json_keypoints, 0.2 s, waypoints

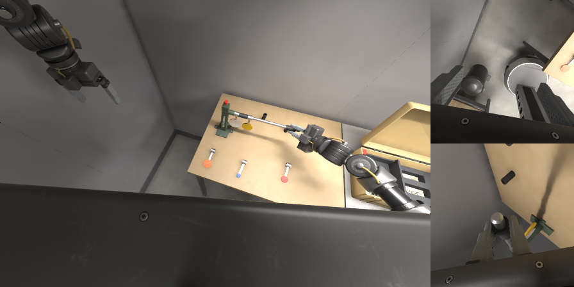R 545 -327 166, 77 45 -44, -56 15 -82, 21. L 465 416 389, 0 0 -100, 0 -100 0, 110. Camera 115 5 776, 47 3 -88, 7 -100 0
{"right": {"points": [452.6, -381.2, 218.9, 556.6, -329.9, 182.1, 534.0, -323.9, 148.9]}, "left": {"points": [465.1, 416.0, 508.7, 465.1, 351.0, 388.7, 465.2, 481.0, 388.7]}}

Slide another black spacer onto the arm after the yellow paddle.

{"right": {"points": [452.5, -381.3, 219.1, 560.4, -331.0, 188.0, 530.0, -322.9, 143.4]}, "left": {"points": [465.0, 415.9, 508.9, 465.0, 350.8, 389.0, 465.1, 480.8, 388.9]}}
